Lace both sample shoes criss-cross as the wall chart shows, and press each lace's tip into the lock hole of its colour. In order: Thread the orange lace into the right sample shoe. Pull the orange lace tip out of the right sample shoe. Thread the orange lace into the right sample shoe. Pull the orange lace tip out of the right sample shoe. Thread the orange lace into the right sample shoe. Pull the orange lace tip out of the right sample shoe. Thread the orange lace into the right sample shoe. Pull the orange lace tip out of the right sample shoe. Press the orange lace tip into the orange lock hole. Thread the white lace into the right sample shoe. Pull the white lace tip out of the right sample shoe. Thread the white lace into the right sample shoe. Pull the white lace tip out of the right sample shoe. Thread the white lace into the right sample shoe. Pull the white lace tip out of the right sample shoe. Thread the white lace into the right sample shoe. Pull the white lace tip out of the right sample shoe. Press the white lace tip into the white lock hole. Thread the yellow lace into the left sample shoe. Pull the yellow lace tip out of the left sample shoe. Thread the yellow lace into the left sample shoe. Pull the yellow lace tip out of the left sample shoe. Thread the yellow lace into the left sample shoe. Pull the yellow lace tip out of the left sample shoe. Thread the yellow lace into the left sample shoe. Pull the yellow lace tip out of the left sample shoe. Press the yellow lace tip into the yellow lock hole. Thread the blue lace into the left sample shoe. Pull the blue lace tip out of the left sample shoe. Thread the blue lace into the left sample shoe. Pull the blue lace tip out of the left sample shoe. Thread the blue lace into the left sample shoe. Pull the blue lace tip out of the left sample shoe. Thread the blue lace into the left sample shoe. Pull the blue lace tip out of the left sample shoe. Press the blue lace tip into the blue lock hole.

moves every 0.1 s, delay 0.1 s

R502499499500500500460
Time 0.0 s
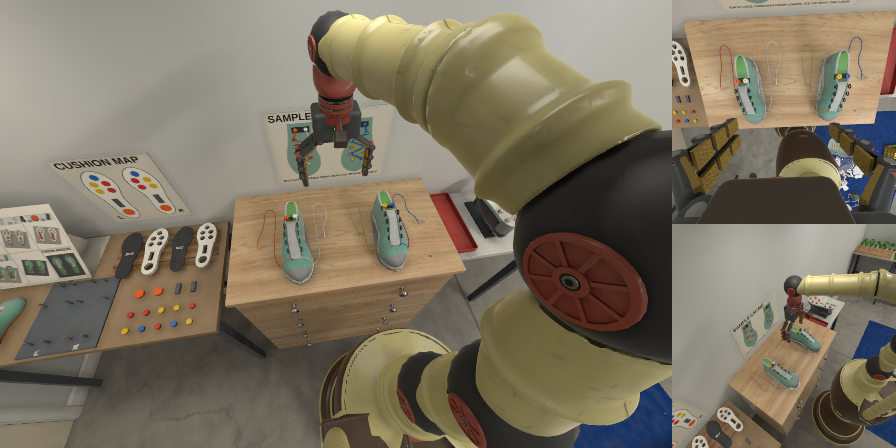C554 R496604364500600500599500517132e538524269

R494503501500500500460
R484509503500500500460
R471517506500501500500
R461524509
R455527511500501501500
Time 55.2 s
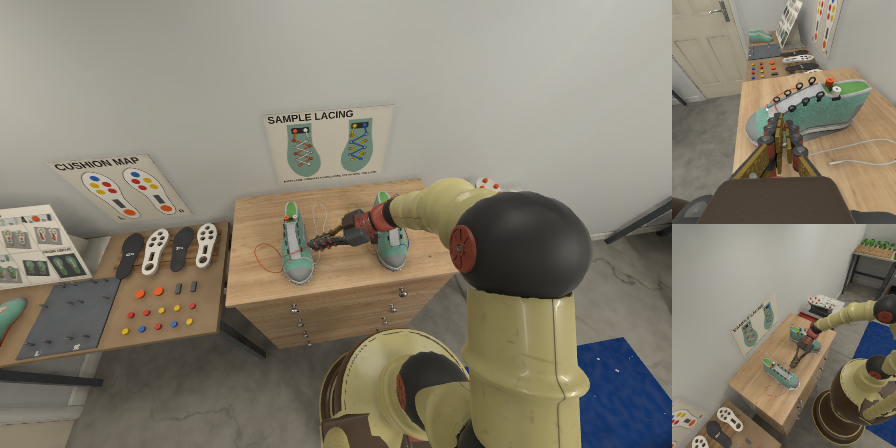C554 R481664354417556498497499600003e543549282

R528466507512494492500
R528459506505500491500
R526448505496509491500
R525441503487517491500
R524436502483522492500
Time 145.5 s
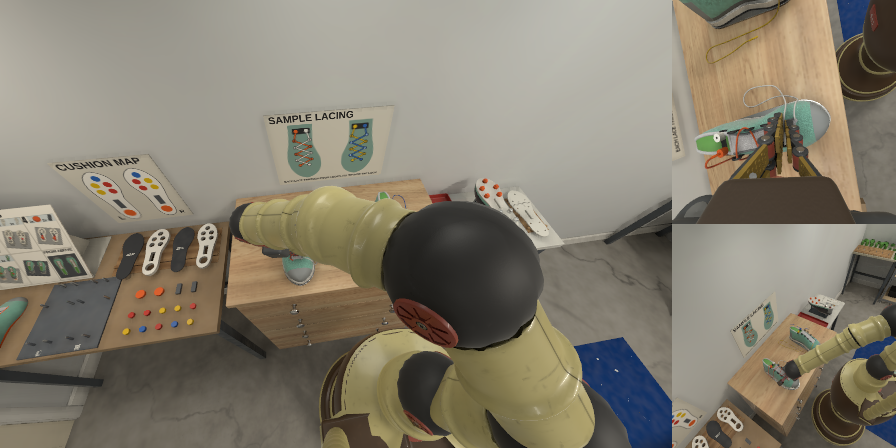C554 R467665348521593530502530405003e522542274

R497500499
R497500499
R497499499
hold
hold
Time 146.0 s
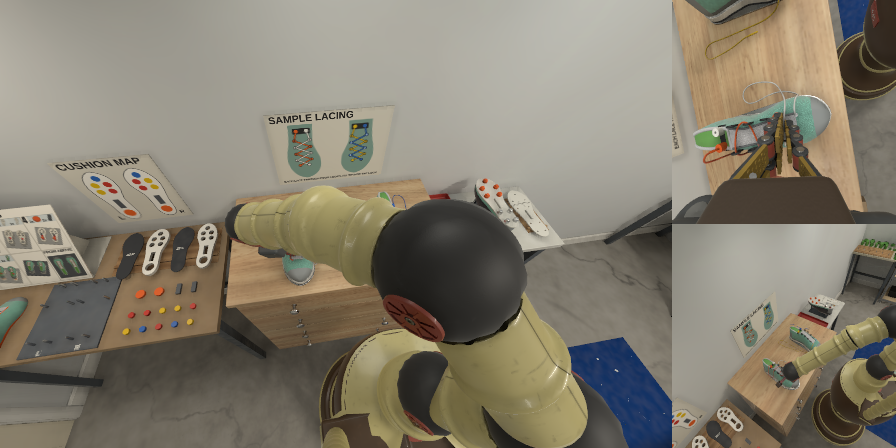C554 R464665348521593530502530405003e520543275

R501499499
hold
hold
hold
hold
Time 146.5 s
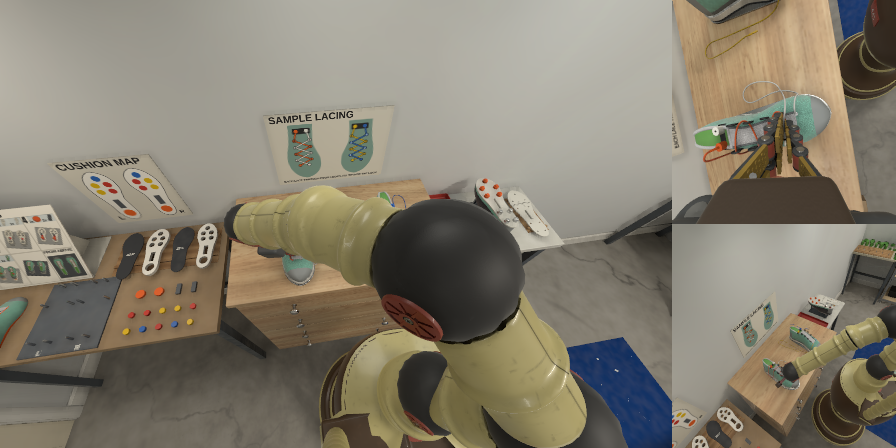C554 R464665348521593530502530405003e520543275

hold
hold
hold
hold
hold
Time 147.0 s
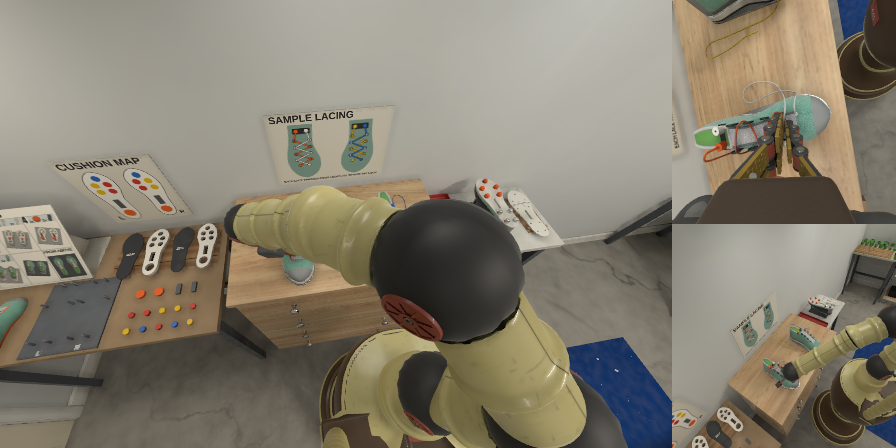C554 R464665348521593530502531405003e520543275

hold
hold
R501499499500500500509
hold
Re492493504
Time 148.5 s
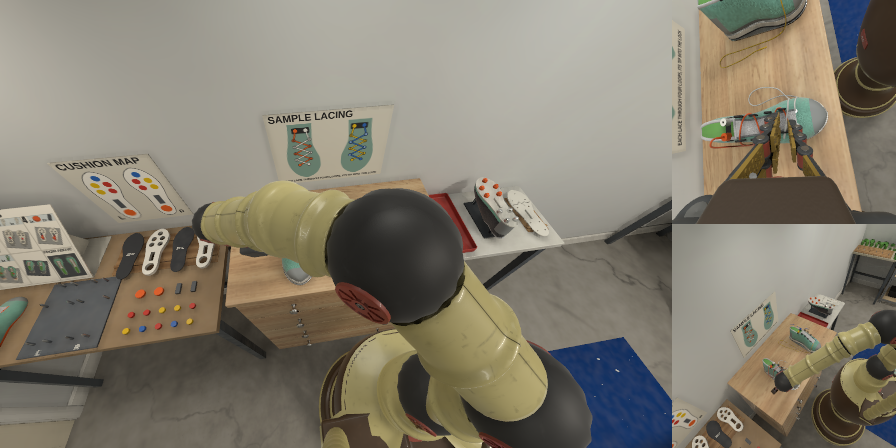C554 R458660347547583530510529405012e500548283

R493500501500500481500
R499499499501500490500
R502498498
hold
R500499500
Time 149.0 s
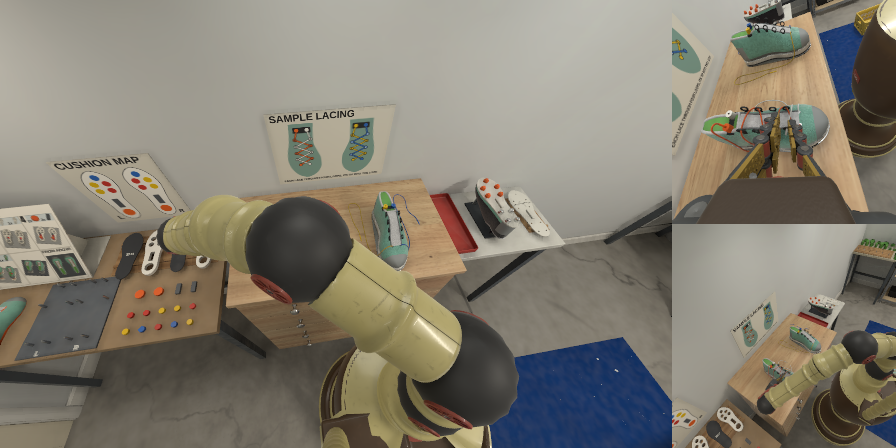C554 R456660347565569530516527405012e490554285

hold
hold
hold
hold
hold
R499505499502505499500
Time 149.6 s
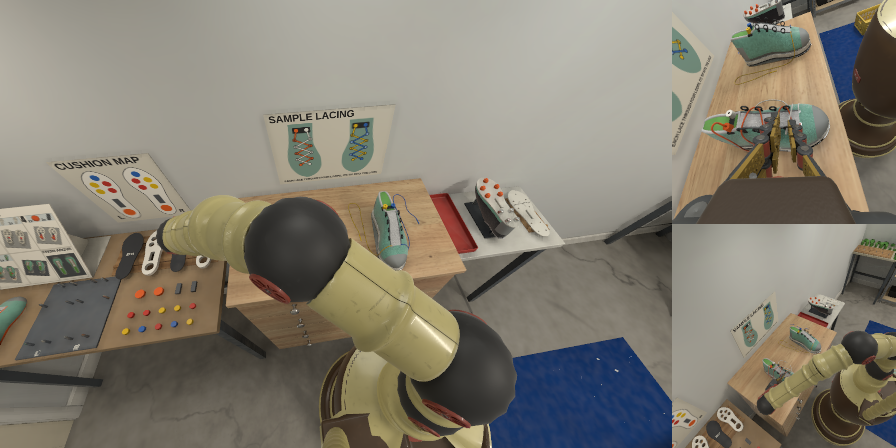C554 R456660347565569530516527405012e490554286

R497511500505510497500
R497514501506511496500
R499511501506508497500
R504507500504505498500
R507504499
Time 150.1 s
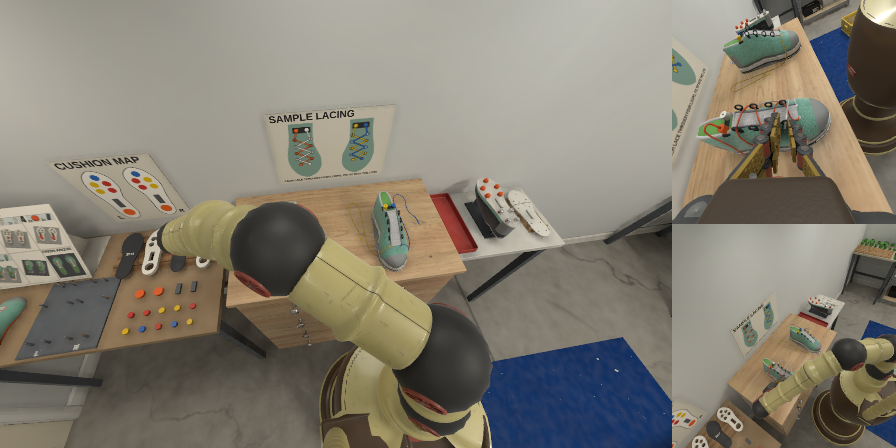C554 R454666347572564526504534406012e483562289

hold
hold
hold
R500500499504498494500
R499501498508497489500
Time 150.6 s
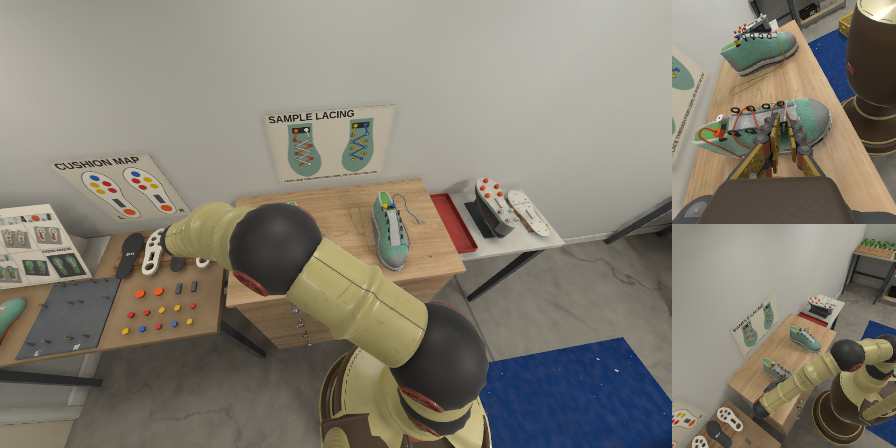C554 R455667348573563526503535406012e481564290

R500502497507498491500
R503501498
R504499500
hold
hold
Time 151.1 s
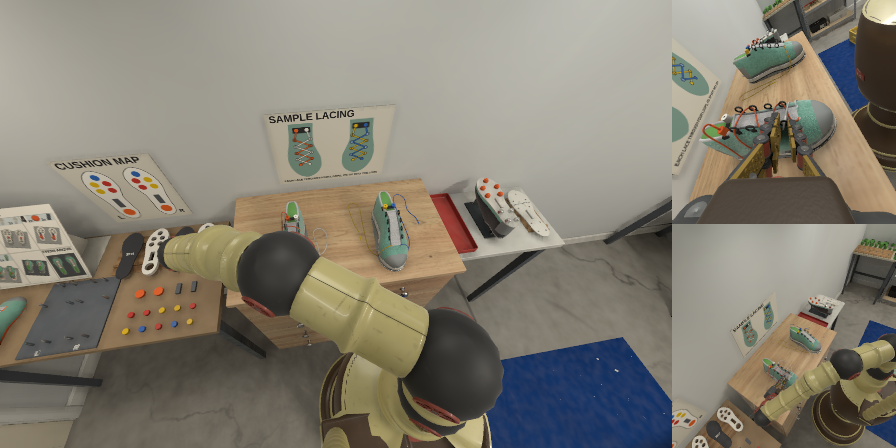C554 R455667348578553532509541409012e482573287

R503499499
R502498499500500500488
hold
hold
hold
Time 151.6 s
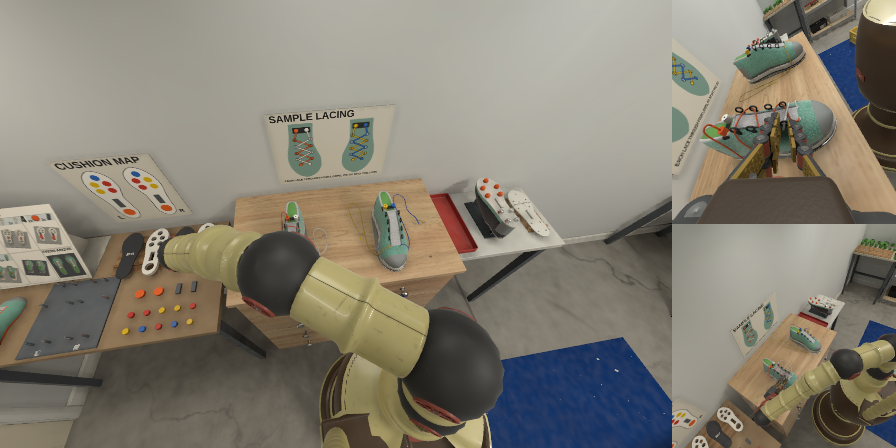C554 R455667348578553532509541409012e482573287

hold
hold
hold
hold
hold
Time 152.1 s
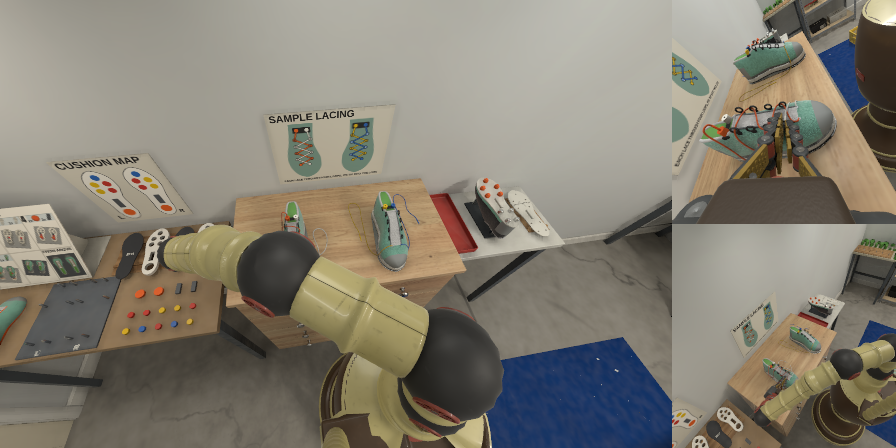C554 R455667348578553532509541409003e482573287

R500498499
R498497499
R494496499
R490497499
R486497500
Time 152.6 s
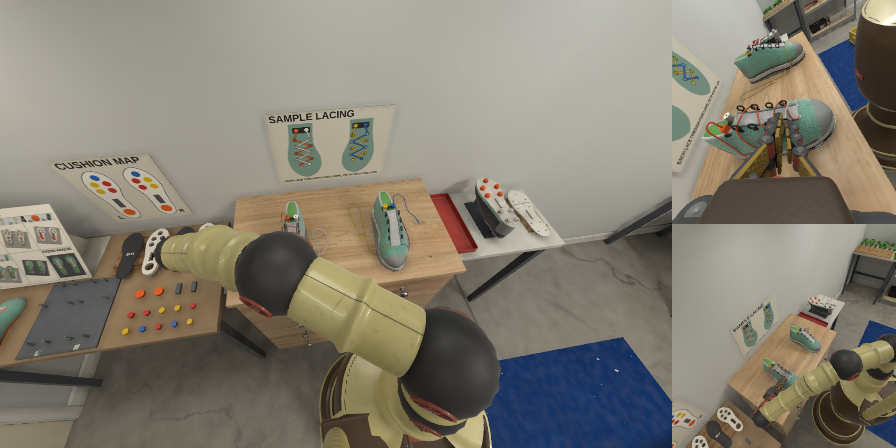C554 R452666347578553532509541409003e480574287

R484497500
R490497499
Re494515500
R502498499
hold
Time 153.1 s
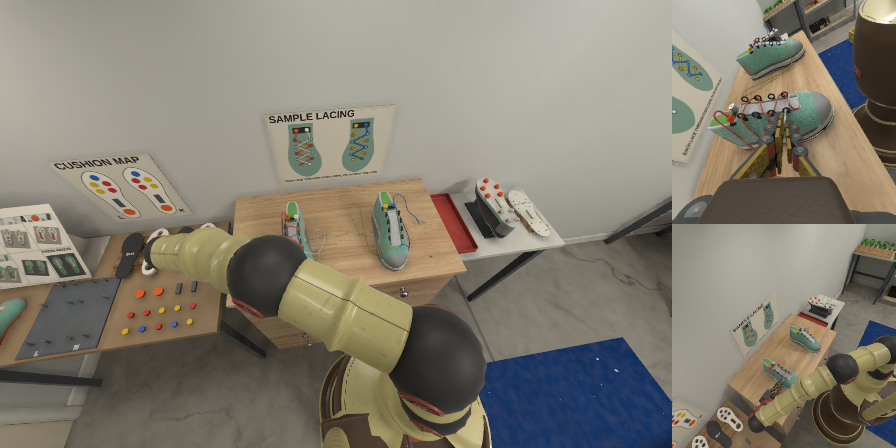C554 R448666347578553532509541409003e478577287

Re494511501
R500498500499499500500
R492488500493497501500
R484477500486495503500
R478465499482491505500
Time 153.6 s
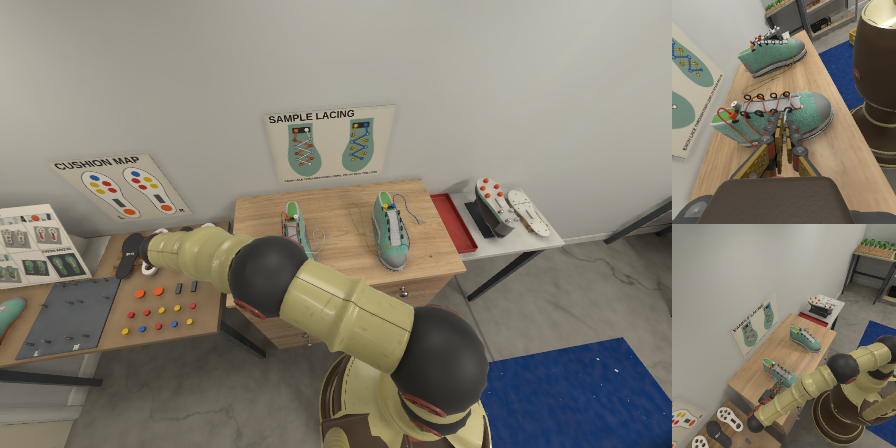C554 R444662348576557530512532406003e478575288

R477457498481487505500
R477446496481482505500
R478439494482479504500
R479435493483476504500
R480435493484475503500
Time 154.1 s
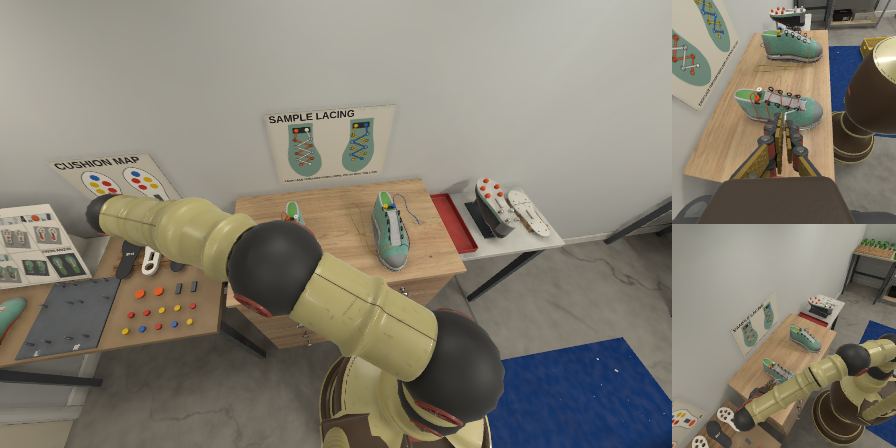C554 R432635346561573531542503409003e485560283

R479436494485474503500
R479436494487474502500
R479435493488473502500
R480435493489472502500
R480435493491471502500
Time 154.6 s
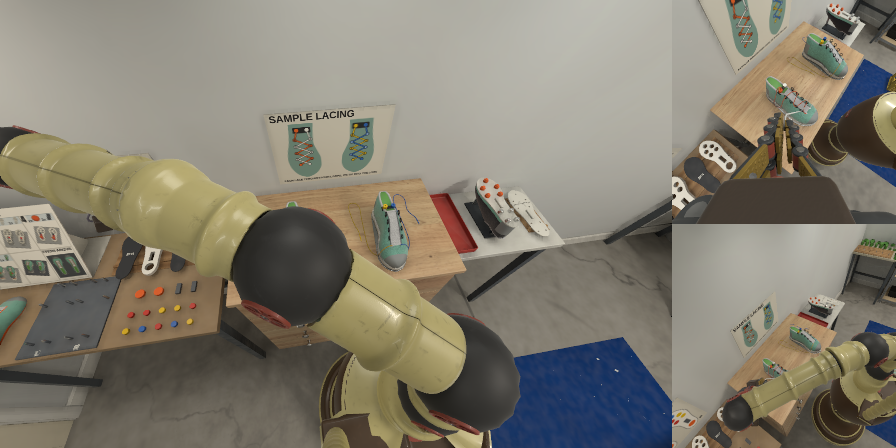C554 R421602343542583537579487440003e491548278

R479436493492471501500
R479436493494471500500
R479437494495471500500
R481439494497472500500
R484445496498474500500
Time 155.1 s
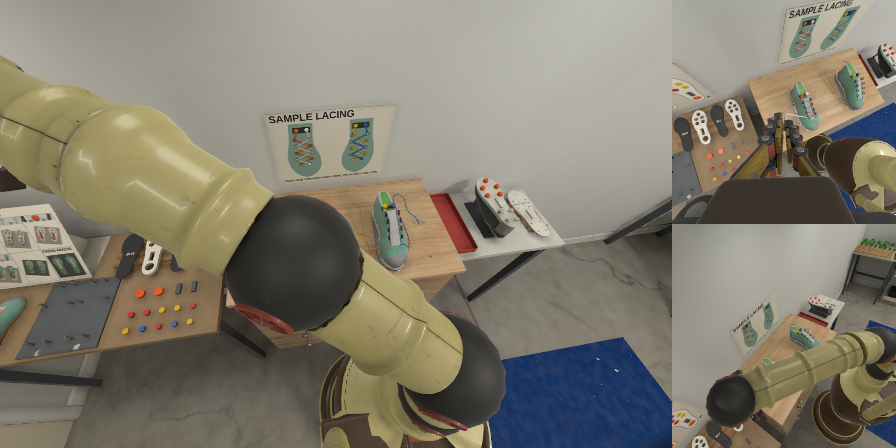C554 R409570340520588543598483489003e491543276

R488461505499481500500
R491477516500488500500
R494492526
R497501530
R502511527500500500500
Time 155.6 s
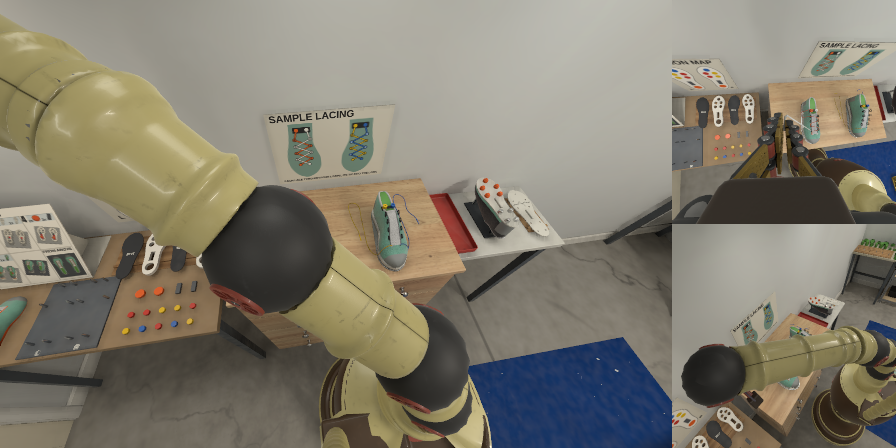C554 R404560349512589545598483508003e484546282

R508519522500499501500
R515532514499499502500
R520544510499499504500
R522554509498498504500
R523559511497498504500
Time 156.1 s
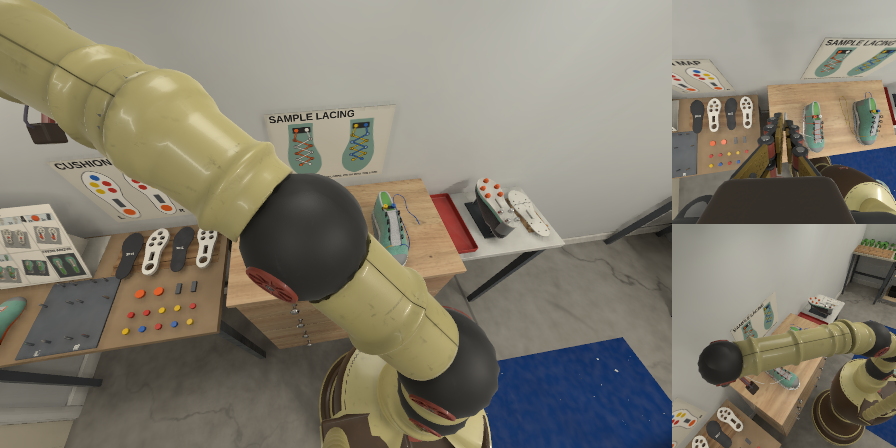C554 R410578358508590544598486510003e497542281

R523562513496499504500
R524563513496499504500
R525561512497498504500
R525560511497498504500
R525560510497499504500
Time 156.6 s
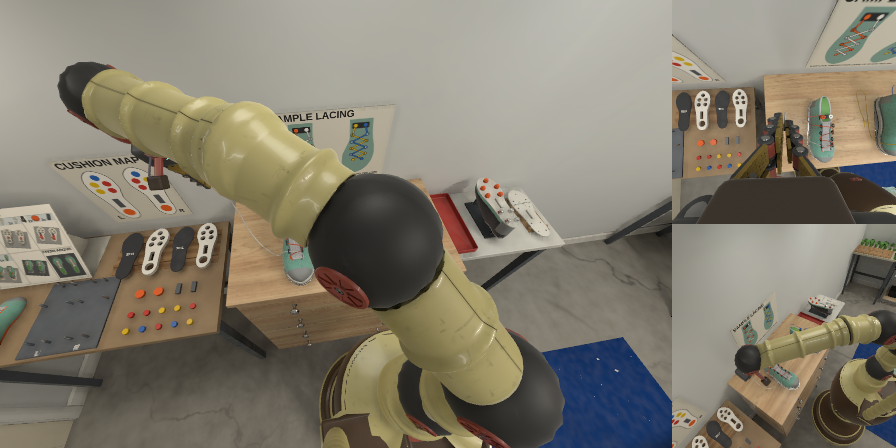C554 R421611365501592538599493514003e509541280

R524561508497499504500
R523561503498499503500
R522560495498499503500
R520556486499499502500
R518551479499499502500
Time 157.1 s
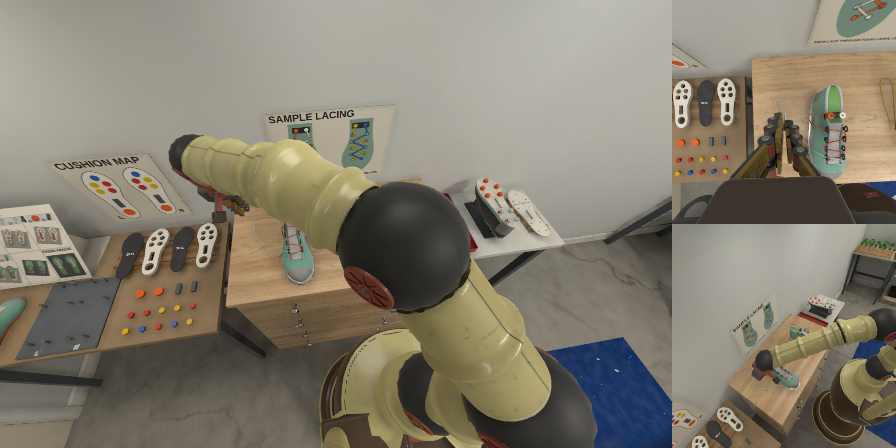C554 R432643365495594535599499516003e515544280

R516547472
R514545467
R513543464
R513542463
R513541463
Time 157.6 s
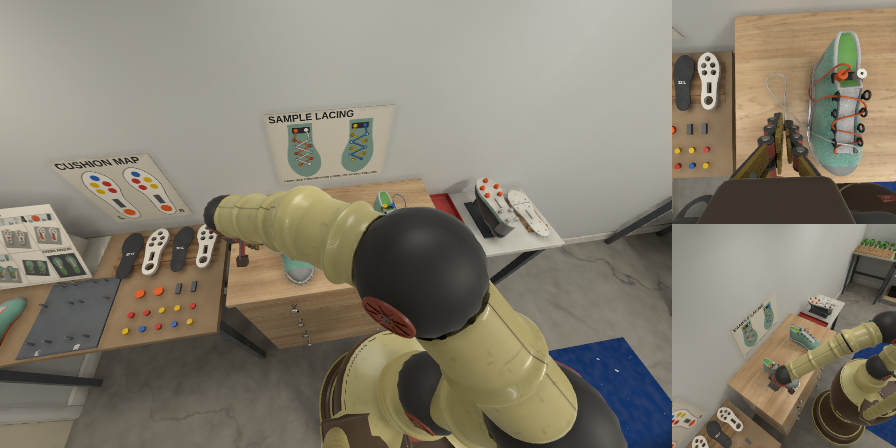C554 R438666350494594535599500516003e517547275

R512541464
R511534467
R509525470
R508515473
R506508474499500500514
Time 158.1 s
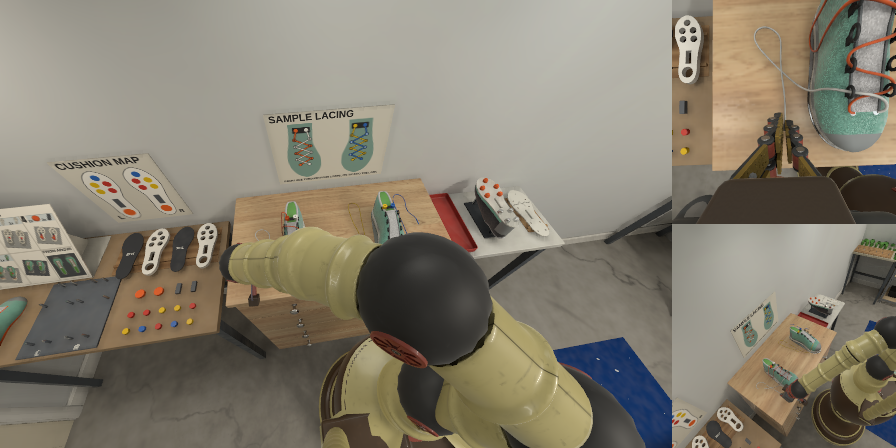C554 R442683334494594535599500516003e518551271

R504503482499500500512
Re510518492
R502500499
hold
hold
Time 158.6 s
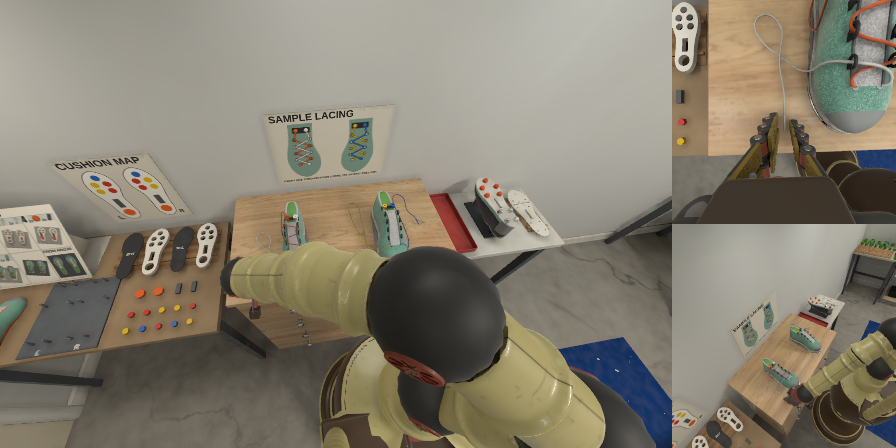C554 R443684329494594534599500516018e520552269

hold
R500498506493500499500
R499497514484500497500
R498496521479500497500
R497497521478500497500
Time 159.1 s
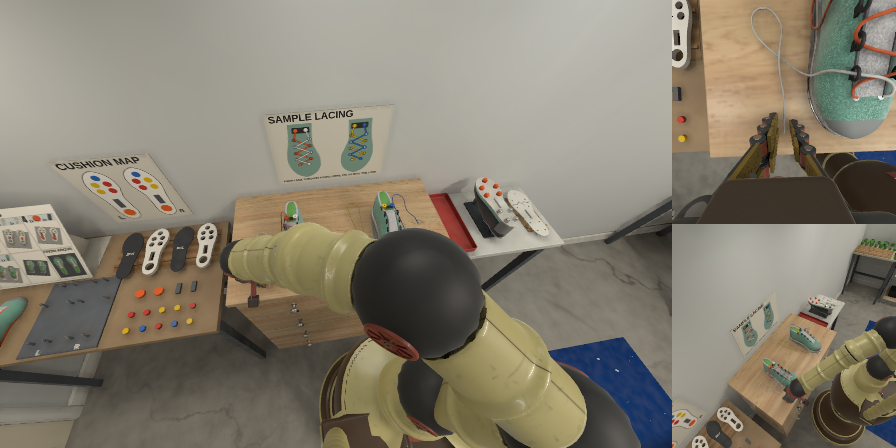C554 R442683334497599517599500516018e514550277

R498498515483500498500
R500499508490500499500
hold
R502498499
hold
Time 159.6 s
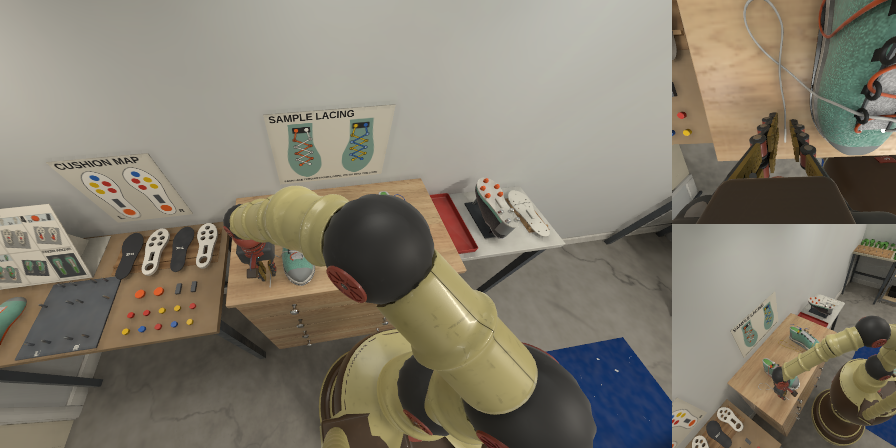C554 R442683337500600500599500516018e510552284

hold
hold
hold
R503504499500503500500
R505509498500505500500
